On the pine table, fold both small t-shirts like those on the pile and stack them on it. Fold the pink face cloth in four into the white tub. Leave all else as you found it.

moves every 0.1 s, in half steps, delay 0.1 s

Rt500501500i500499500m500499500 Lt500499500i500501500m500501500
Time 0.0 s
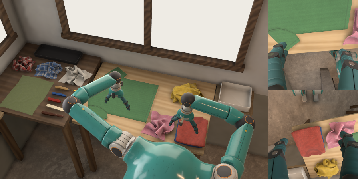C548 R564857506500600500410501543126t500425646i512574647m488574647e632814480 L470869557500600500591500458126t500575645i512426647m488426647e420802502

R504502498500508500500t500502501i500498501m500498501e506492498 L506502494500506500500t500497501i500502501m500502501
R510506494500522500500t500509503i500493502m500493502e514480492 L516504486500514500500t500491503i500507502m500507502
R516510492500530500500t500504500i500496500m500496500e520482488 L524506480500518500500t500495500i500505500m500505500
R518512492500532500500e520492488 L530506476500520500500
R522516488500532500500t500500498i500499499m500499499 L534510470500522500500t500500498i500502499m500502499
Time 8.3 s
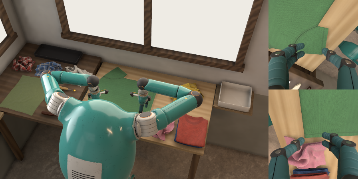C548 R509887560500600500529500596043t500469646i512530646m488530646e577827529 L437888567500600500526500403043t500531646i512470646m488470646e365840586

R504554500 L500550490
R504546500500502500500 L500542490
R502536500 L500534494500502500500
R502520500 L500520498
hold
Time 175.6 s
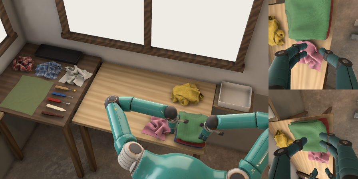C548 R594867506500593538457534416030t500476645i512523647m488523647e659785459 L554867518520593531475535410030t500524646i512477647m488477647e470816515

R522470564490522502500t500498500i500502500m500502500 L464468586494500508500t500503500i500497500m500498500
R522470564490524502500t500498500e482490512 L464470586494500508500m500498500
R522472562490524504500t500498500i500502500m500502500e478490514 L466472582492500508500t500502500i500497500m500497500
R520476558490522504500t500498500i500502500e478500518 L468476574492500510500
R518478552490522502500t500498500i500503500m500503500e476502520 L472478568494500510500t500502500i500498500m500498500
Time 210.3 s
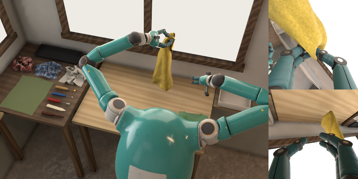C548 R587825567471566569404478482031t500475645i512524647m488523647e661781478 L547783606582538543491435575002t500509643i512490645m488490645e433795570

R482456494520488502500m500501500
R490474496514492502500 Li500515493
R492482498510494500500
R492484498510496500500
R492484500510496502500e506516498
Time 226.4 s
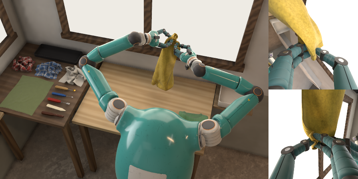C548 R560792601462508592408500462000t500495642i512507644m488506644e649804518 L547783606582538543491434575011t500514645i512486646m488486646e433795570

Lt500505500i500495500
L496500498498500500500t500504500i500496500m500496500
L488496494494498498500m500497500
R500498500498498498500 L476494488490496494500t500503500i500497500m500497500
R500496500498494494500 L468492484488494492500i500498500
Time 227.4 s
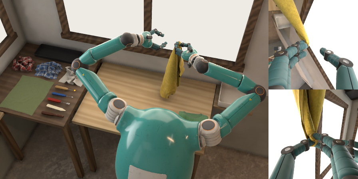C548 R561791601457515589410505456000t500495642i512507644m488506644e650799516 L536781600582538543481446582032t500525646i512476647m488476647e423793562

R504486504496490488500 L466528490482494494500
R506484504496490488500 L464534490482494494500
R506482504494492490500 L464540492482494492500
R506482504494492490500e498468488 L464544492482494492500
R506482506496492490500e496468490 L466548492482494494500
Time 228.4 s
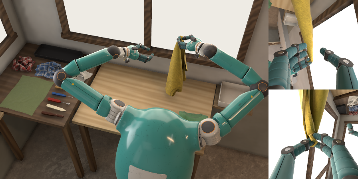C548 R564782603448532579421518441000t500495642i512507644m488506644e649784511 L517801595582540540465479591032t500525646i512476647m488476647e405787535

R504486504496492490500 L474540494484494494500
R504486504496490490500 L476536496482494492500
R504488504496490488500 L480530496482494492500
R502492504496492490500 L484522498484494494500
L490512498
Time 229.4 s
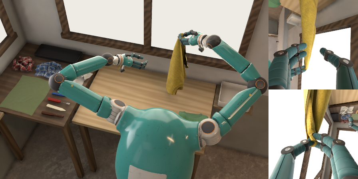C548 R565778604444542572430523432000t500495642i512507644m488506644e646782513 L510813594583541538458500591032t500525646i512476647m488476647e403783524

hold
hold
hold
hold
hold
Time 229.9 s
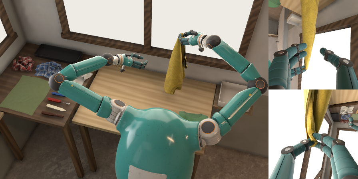C548 R565778604445542572430523433000t500495642i512507644m488506644e646782513 L510813594583541538458500591032t500525646i512476647m488476647e403783524

hold
hold
hold
hold
hold
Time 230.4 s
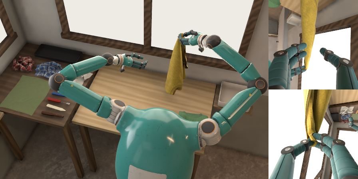C548 R565778604445542572430523433000t500495642i512507644m488506644e646782513 L510813594583541538458500591032t500525646i512476647m488476647e403783525

hold
hold
hold
hold
hold
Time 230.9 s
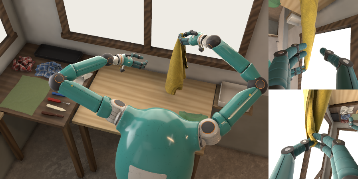C548 R565778604445542572430523433000t500495642i512507644m488506644e646782513 L510813594583541538458500591032t500525646i512476647m488476647e403783525

hold
hold
hold
R500500500498508498500e496486496 L506506500
R502500500498516498500 L514510500500500498500
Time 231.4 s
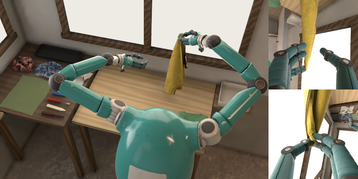C548 R565778605446542573429523434000t500495642i512507644m488506644e646781513 L510814594583541538458499591032t500525646i512476647m488476647e403783525

R502498502500520500500 L518514498
R500500504500520500500 L520516498500500498500
R500500504498518500500 L522518498
R502500504498518500500 L524520498502500498500t500499500
R502500506498520500500 L528522496
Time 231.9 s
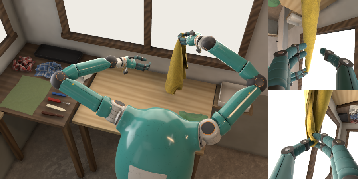C548 R566778606460543581418523447000t500495642i512507644m488506644e643776513 L516818593584539538459500591032t500525646i512476647m488476647e404785531

R502500506498520500500 L530524496502500498500
R502500506500520500500e482478504 L530524498
R504500506500520500500 L532524498500498498500
R502498506498520500500 L532526496500498496500
R502500508498518500500 L532526496502500496500
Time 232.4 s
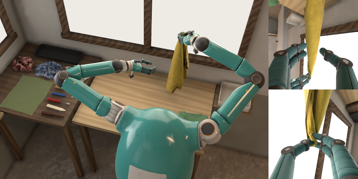C548 R567778607476544586410522463000t500495642i512507644m488506644e639772514 L524825592585537539458500591031t500525646i512476647m488476647e405796542

R502500508498518498500 L532526498
R504500508498520498500 L534526496
R502498506500520500500 L534526496502500498500
R502500506500520500500 L532526496i500501500m500501500
R502502506498520500500 L532524496500500498500
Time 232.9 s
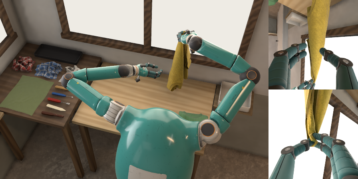C548 R568778609490545589405522478000t500495642i512507644m488506644e635769517 L532831591585535539459500591031t500525646i512476647m488476647e409809551

R502500506498520500500 L530524496500500498500
R502500506500520500500 L528522496502500498500
R502500506500520500500 L526522496502500498500
R502500506498518498500 L524518498
R502500506498518498500 L520516498500500498500
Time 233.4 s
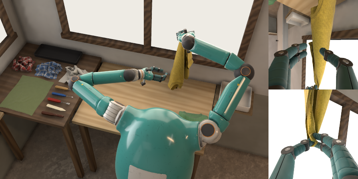C548 R569778611508546588403523497000t500495642i512507644m488506644e627765521 L541837590586533539459500591030t500525646i512477647m488477647e416825559

R500500504500520500500 L518514498502500498500
R498500502500518500500 L514512498502500498500
R500498502500512500500 L508506498
hold
hold
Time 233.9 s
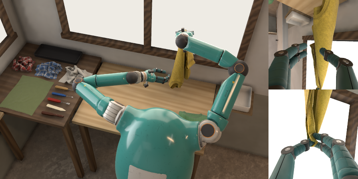C548 R569778612519546586403523509000t500495642i512507644m488506644e621764523 L544839590586531539459500591030t500525646i512477647m488477647e419830560

L500500500
hold
hold
hold
hold
hold
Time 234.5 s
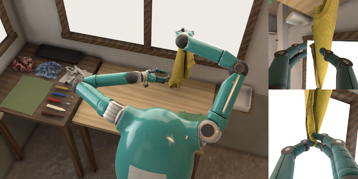C548 R569778612519546586403523509000t500495642i512507644m488506644e621764523 L544840590586531539459500591030t500525646i512477647m488477647e419830560

hold
hold
hold
hold
hold
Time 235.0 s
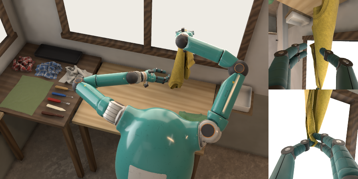C548 R569778612519547586403523509000t500495642i512507644m488506644e621764523 L544839590586531539459500591030t500525646i512477647m488477647e419830560

hold
hold
L512500500502492496500
L526500502504484494500
L536498504504480492500
L542496504506480492500t500499500i500501500m500501500
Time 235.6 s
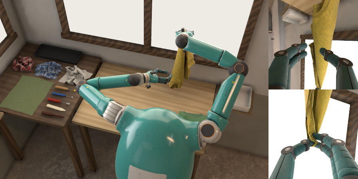C548 R569778612519547586403523509000t500495642i512507644m488506644e621764523 L548839590583527548450500587030t500524646i512477647m488477647e427840563

L548496504506480492500
L552496506506480492500
L554496508506480492500
L554496508506480492500
L550496508506480492500
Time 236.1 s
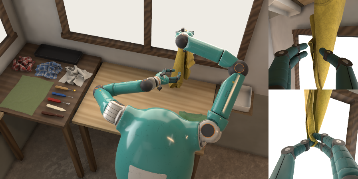C548 R569778612519547586403523509000t500495642i512507644m488506644e621764523 L562838593575518564435499576028t500524646i512478647m488478647e450856568

L548496510506480492500
L546498516504484494500
L542498522504486496500
L538498524504488498500
L534498526504490498500
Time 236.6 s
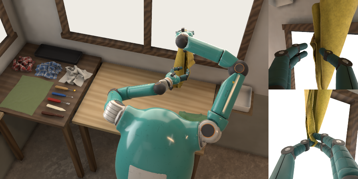C548 R569778612519547586403523509000t500495642i512507644m488506644e621764523 L573837597566512574425500566028t500524646i512478647m488478647e466862568

L528498524502494498500
L520500522
L514500520
L512500518
L512500516
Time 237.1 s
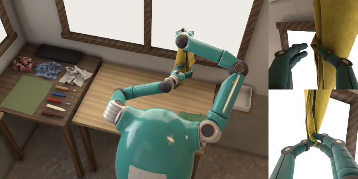C548 R569778612519546586403523509000t500495642i512507644m488506644e621764523 L579837603563511577423500564028t500524646i512478647m488478647e474861568

L510500512
L506498506
hold
hold
hold
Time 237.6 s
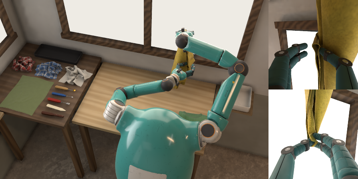C548 R569778612519546586403523509000t500495642i512507644m488506644e621764523 L580837605563511577423500564028t500524646i512478647m488478647e475861569

hold
hold
hold
hold
hold
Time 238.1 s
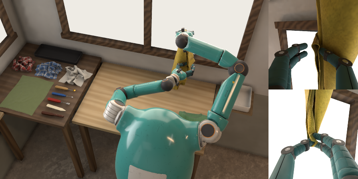C548 R569778612519547586403523509000t500495642i512507644m488506644e621764523 L580837605563511577423500564028t500524646i512478647m488478647e475861569

hold
hold
hold
hold
hold
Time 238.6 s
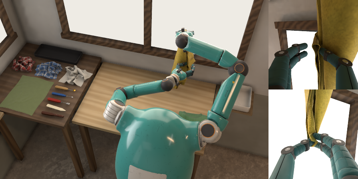C548 R569778612519546586403523509000t500495642i512507644m488506644e621764523 L580837605563511577423500564028t500524646i512478647m488478647e475861569

hold
hold
hold
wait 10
L504502504t500499500
L508504508
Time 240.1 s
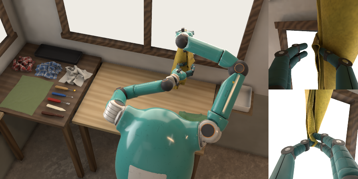C548 R569778612519546586403523509000t500495642i512507644m488506644e621764523 L580837605563511577423500564028t500524646i512478647m488478647e475861569

L510504510
L512502512t500498500i500501500m500501500
L512502512t500499500
L510502508
L504502504
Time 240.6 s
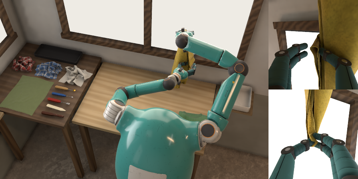C548 R569778612519546586403523509000t500495642i512507644m488506644e621764523 L583838608563511577423500564026t500522646i512479647m488478647e477860569

hold
L500500500
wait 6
L502500502t500499500
Lt500495498i500503499m500503499
L502498502t500496500i500504500m500504500
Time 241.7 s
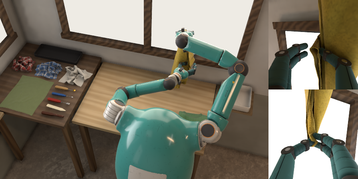C548 R569778612519546586403523509000t500495642i512507644m488506644e621764523 L584838609563511577423500564025t500521646i512479647m488479647e478860569

L504498504t500496499i500503499m500503499
Lt500490497i500508498m500508498
L502500502t500499500i500501500m500501500
Lt500494498i500505499m500505499
Lt500488495i500510497m500510497
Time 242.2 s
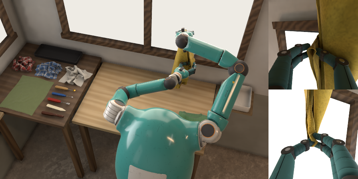C548 R569778612519547586403523509000t500495642i512507644m488506644e621764523 L585838609563511577423500564011t500513644i512485645m488485645e478860569

Lt500481491i500516494m500516494
Lt500484492
Lt500489495i500511496m500511496
Lt500489495
hold
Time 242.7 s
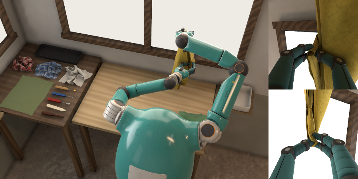C548 R569778612519547586403523509000t500495642i512507644m488506644e621764523 L585838609563511577423500564000t500504641i512493644m488492644e478860569

Lt500488494i500511495m500512495
Lt500487494i500512495
hold
Lt500487493
Li500513494m500513494
Lt500486492
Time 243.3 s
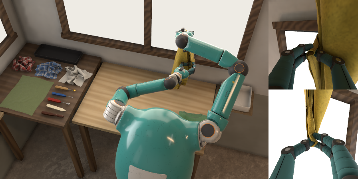C548 R569778612519547586403523509000t500495642i512507644m488506644e621764523 L585838609563511577423500564000t500504641i512492644m488492644e478860569

hold
hold
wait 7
R500500500498500502500 L502500498
R498500500498504514500 L504496492494498498500
R498502500498508526500 L504490482490496496500
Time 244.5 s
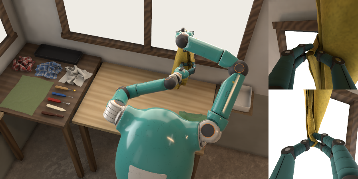C548 R569778612518548586403521509000t500495642i512507644m488506644e621764523 L585838609563511577423500564000t500503641i512492644m488492644e479860569

R498502502498510530500e504504500 L506486474486496496500
R498500502498510532500 L508486470486496498500
R496500502498510532500 L508482466486496498500e534490500
R496502500498510532500i500487494 L508480464488496496500e534490498
R496502502498510532500 L508480462488496496500
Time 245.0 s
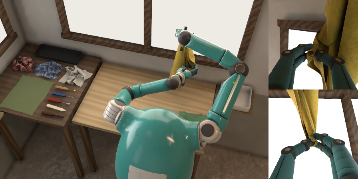C548 R568779612512553584402493518000t500495642i512507644m488506644e622765524 L587834601561519577421510560000t500503641i512492644m488492644e486859569

R496502502498510532500 L508480460486496496500
R496502502498510532500 L504476462486496496500
R498502500498512532500 L500478466486496498500
R498504500496512532500 L494478468486496498500
R498502500494514532500 L488474470484498496500
